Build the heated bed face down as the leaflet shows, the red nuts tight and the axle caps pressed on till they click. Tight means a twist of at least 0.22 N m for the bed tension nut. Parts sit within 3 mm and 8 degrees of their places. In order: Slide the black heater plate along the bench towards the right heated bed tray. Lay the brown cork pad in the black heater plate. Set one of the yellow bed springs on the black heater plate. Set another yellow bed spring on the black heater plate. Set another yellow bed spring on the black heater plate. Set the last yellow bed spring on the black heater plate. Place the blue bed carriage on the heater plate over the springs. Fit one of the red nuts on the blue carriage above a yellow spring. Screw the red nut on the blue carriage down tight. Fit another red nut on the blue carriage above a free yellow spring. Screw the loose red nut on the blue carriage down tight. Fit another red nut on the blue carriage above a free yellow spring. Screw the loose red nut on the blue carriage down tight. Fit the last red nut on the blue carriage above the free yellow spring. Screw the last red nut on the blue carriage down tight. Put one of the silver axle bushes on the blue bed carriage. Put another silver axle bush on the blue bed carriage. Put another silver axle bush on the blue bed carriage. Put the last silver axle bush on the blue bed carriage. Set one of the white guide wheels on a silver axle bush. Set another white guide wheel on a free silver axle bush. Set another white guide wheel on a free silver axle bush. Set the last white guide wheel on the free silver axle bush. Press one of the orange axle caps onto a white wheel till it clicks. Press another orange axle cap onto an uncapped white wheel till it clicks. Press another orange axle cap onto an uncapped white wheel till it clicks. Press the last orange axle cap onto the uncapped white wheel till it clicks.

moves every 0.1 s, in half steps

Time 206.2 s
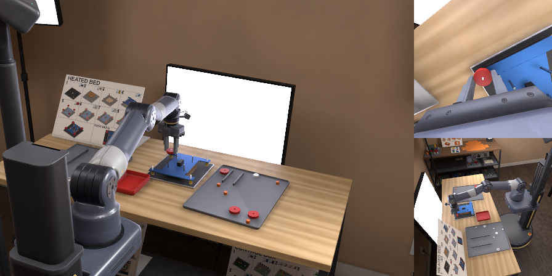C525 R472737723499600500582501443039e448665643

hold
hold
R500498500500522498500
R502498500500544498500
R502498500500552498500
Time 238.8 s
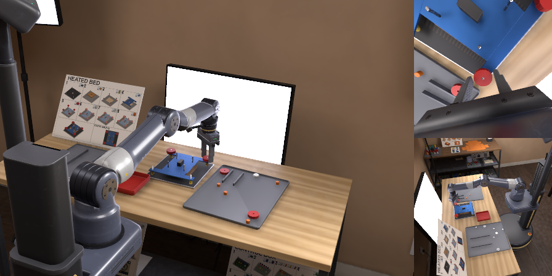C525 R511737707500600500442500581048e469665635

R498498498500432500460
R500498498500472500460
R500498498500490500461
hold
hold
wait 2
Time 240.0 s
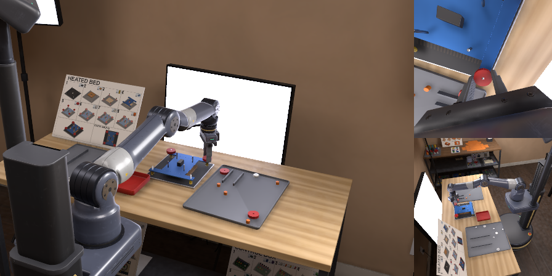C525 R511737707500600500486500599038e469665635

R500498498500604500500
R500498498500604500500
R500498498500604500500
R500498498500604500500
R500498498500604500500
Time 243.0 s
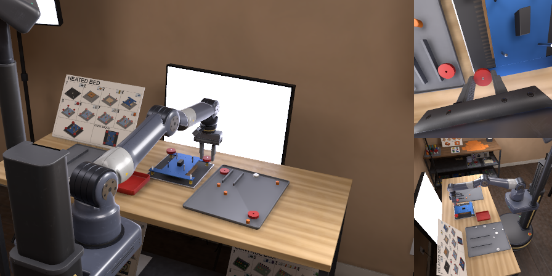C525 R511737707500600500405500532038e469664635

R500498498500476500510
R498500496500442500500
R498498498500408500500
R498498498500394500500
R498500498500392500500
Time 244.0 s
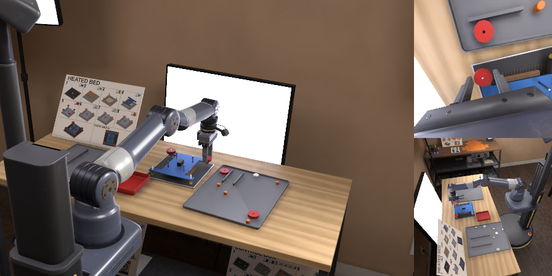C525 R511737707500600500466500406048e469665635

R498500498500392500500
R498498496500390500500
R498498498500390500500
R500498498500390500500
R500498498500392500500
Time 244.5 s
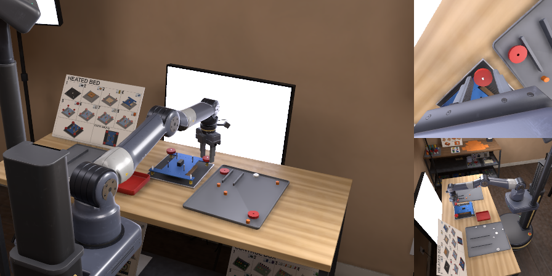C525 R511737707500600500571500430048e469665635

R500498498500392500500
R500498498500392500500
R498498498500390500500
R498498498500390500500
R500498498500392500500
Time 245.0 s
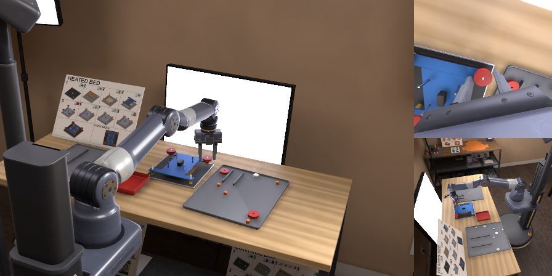C525 R511737707500600500597500525048e469664635

R500498498500392500500
R500498498500392500500
R500498498500392500500
R500498498500392500500
R498498498500390502500
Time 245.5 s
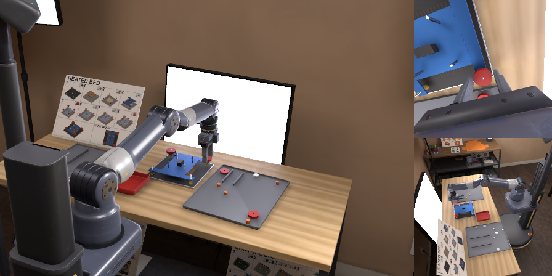C525 R511737707500600500539500592048e469664635

R498498498500392502500
R500500498500392500500
R500500498502390500500
R498498498502398500460
R500498498500434500460
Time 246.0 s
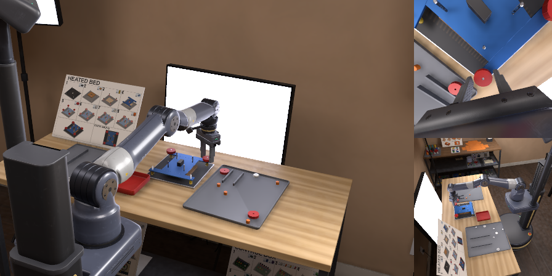C525 R511737707500600500434500575047e469664635

R500498498500470500460
R500500498500490500461
hold
hold
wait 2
R500500498500542500500
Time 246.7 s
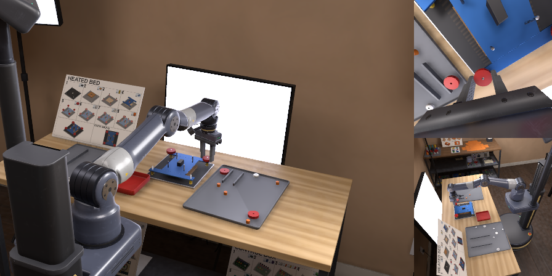C525 R511737707500600500425500566038e469665635

R500500498500584500500
R500500498500602500500
R500500498500602500500
R500500498500602500500
R500500498500600500500
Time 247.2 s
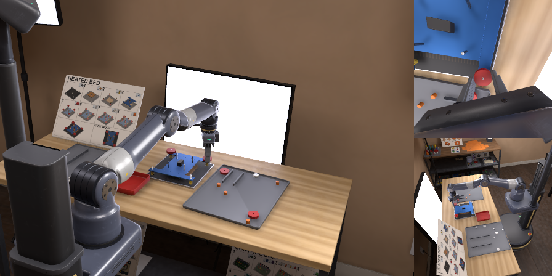C525 R511737707500600500503500600038e469664635

R500500498500598500500
R500498498500600500500
R500498498500600500500
R500498498498600500500
R500498498498602500500
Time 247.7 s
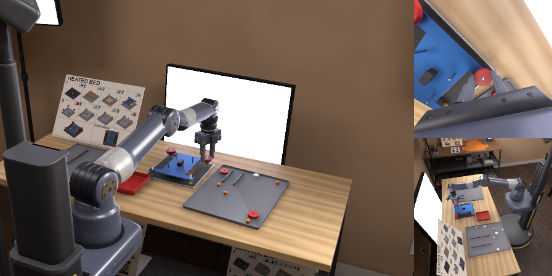C525 R511737707500600500583500556038e469664635

R500498498500600500500
R500498498500600500500
R500498498500602500500
R500498498500602500500
R500498498500600500500
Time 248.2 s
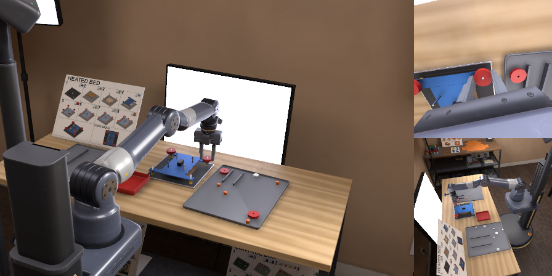C525 R511737707500600500594500466038e469664635

R500498498500600500500
R500498498500594500500
R500498498500558500500
R500498498500520500500
hold
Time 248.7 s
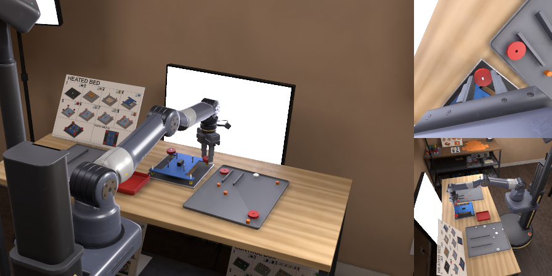C525 R511737707500600500555500417038e469664635

hold
R500498498500522500500
R500498498500544500500
R500498498500552500500
R500498498500554500500
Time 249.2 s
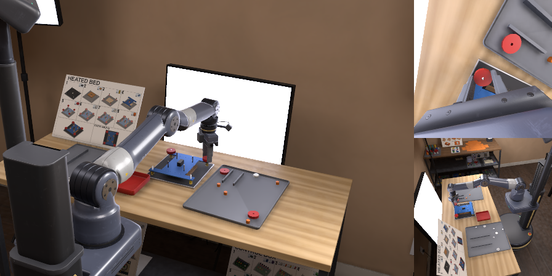C525 R511737707500600500532500405038e469664635

R500498498500554500500
R500498498500554500500
R500498498500552500500
R500498498500552500500
R500498498500554500500
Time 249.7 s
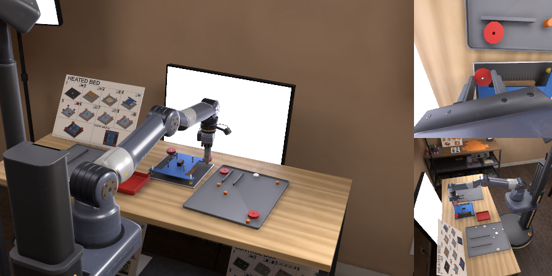C525 R511737707500600500483500401038e469664635

R498498498500552500500
R498498498500540500500
R498498498500528500500
R498498498500520500500
R500498498500520500500
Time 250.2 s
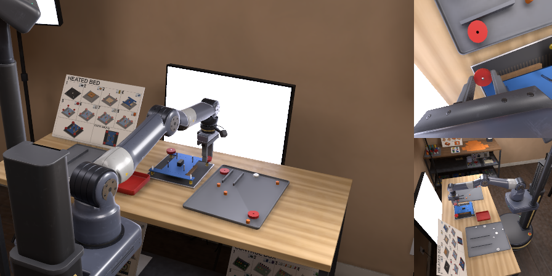C525 R511737707500600500452500412038e469664635

R500498498500520500500
R500498498500520500500
R500498498500520500500
R500498498500500500500
hold
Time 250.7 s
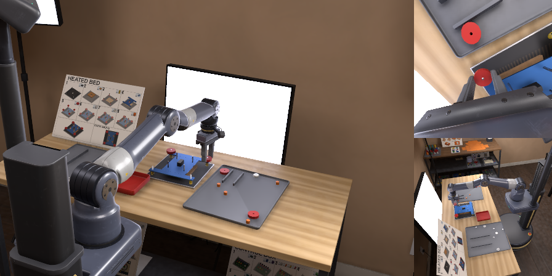C525 R511737707500600500442500419038e469664635

hold
hold
hold
R500498498500498500514
R500498498500498500512
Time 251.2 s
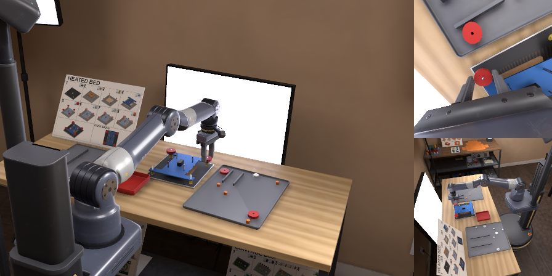C525 R511737707500600500443500418048e469664635

hold
hold
hold
R498486498
R500466496500498500506
R507448478500494500500
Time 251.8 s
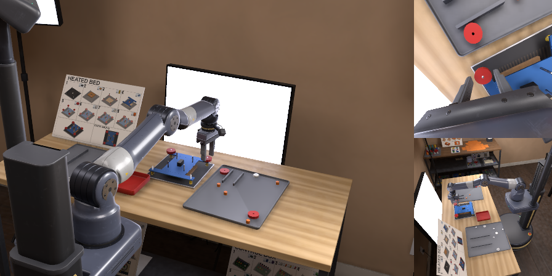C525 R511734707500600500444500417051e469663634

R519442451500486500500
R530454428502478500500
R539478410500472500500
R542494402500470500500
R542498402500470500500
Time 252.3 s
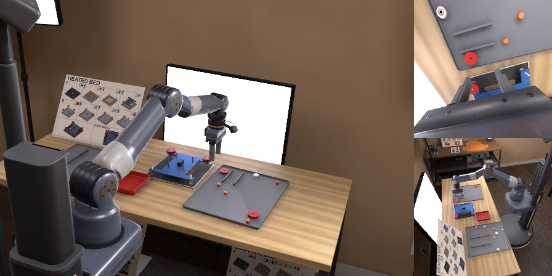C525 R520725687500600501463501407056e472640622

R540498404500470500500
R542498402500470500500
R542496402498470500500
R542498402498470500500
R542498404500470500500
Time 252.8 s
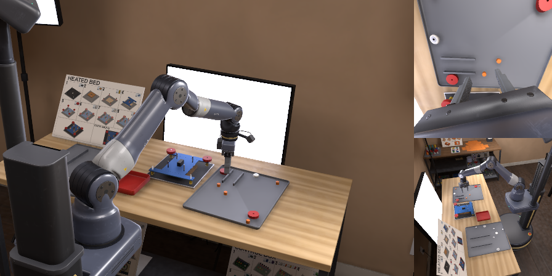C525 R531725661500600500491500400056e477628608

R542498402500470500500
R540498402500470500500
R540498402500470500500
R542498402498470498500
R542498402498470498500
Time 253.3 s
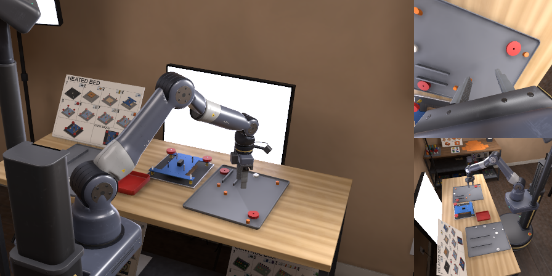C525 R541725637499600501517501401056e482623595

R540504404500470500500
R537512408500470500500
R528528430500478500500
R516546459498488500500
R507546482498494500500
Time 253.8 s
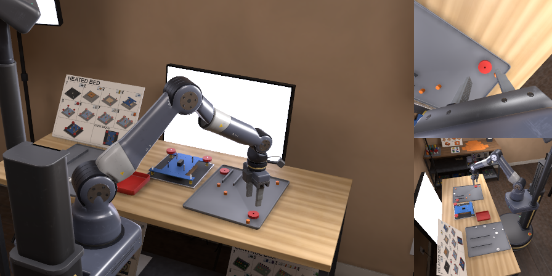C525 R551732614499600500541501409056e488624586

R502534494
R498518498
hold
hold
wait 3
R498498502
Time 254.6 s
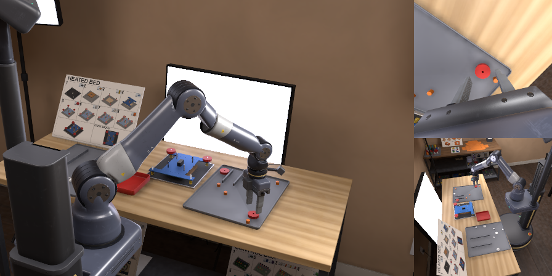C525 R551736613500600500541500409056e490626587

hold
hold
hold
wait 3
R500518498
R502536498500502498500
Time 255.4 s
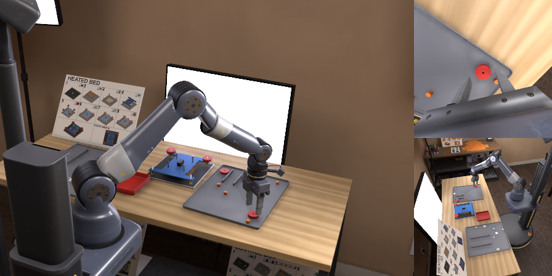C525 R551739613500600500541500409056e490627587

R500538498
R500526500
R498514500
R498506500
hold
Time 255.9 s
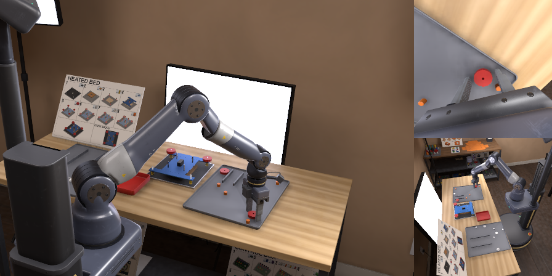C525 R551745613500600500541500409056e493630588

hold
R500498498500500500460
R500498498500500500460
R498498500500500500460
R498498500500500500460
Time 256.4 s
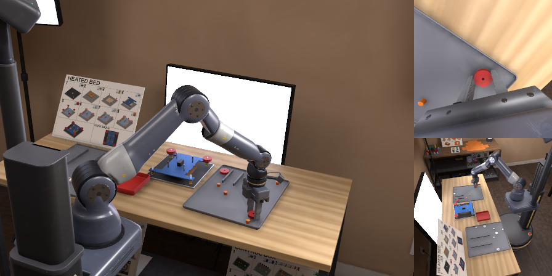C525 R551745613500600500541500409039e493630588

R498498500500500500490
R500498498500500500490
R498494498500500500490
R498478500
R498456502
R494428504500496500500
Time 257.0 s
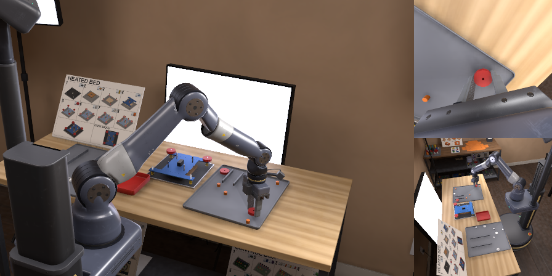C525 R551740613500600500541500409038e491628587

R483412509500492500500
R460426526500484500500
R437454542500474500500
R427478554500466500500
R423492554500464500500
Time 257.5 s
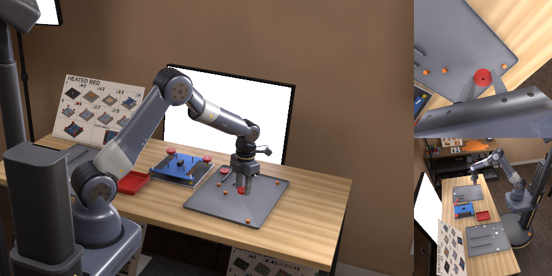C525 R539724622501600500558499418038e479617589

R423500554500464502500
R423500554502466502500
R423498554502466500500
R423498554500466500500
R423498556500464500500
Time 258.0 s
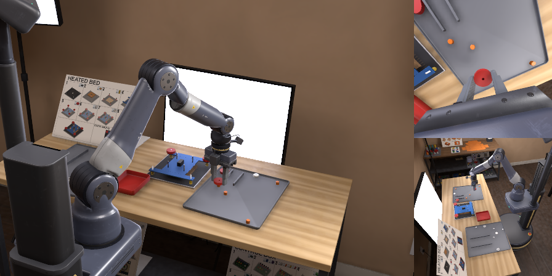C525 R519724637501600500581499441038e468612595

R423500556500464502500
R423498554500466502500
R425498554502466500500
R423498554502464500500
R423500554500464502500
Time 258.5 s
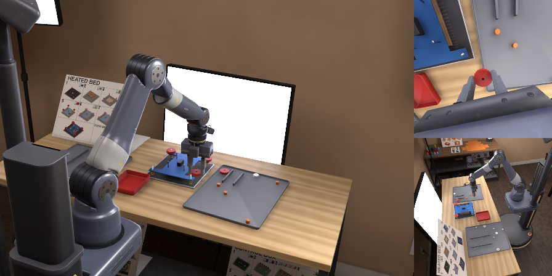C525 R498724653501600500596500472038e458611602

R425500554500466502500
R425500554502466500500
R425498552502466500500
R423498554500464500500
R425498554500464500500
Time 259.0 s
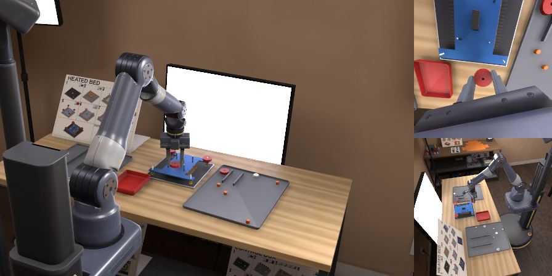C525 R477724668500600500600500505038e449612609

R425498552500466502500
R425498552500466502500
R427502552502466500500
R442514541502474500500
R460528528500482502500
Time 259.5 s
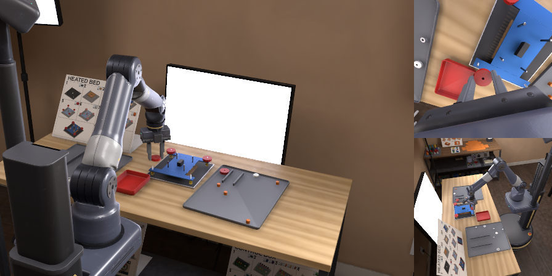C525 R458726682500600500594500535038e440616617

R481528513500490502500
R494522502
R500512498502500500500
hold
hold
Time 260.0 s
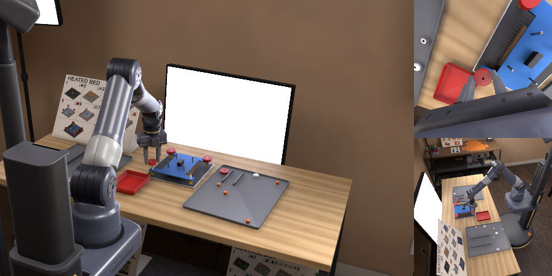C525 R455731684500600500592500539038e439619620

hold
hold
hold
R502498496
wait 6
R500500498
R498504500
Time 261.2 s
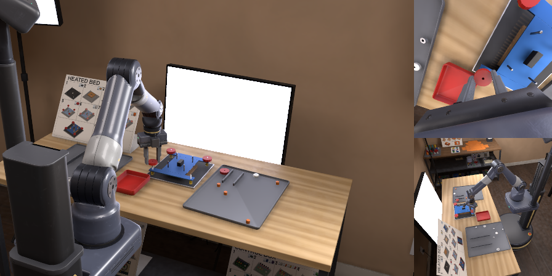C525 R455731684500600500592500539038e440619620

R498508500
R500510500
R500510498
R500510498
R500510498
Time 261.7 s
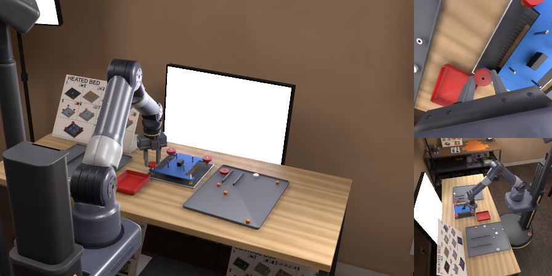C525 R455734684500600500592500539038e440620622

R500510498
R500510498
R500510498
R500506498
R500502496
hold
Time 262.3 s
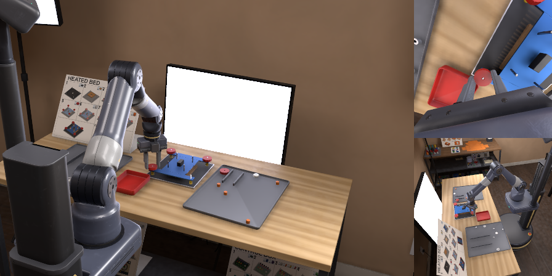C525 R455736684500600500592500539038e440622623

hold
R500502496500544500500
R500502498500588500500
R500502498500604500500
R500502496500606500500
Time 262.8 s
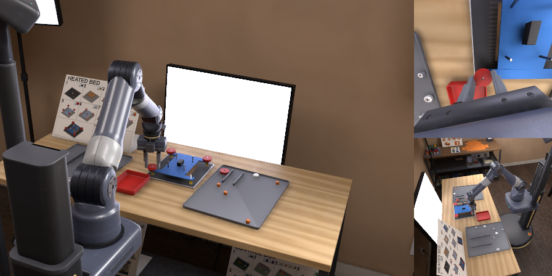C525 R455736684500600500598500479038e440622623

R500502496500606500500
R500502496500606500500
R500502496500608500500
R500502498500606500500
R498502498500606500500
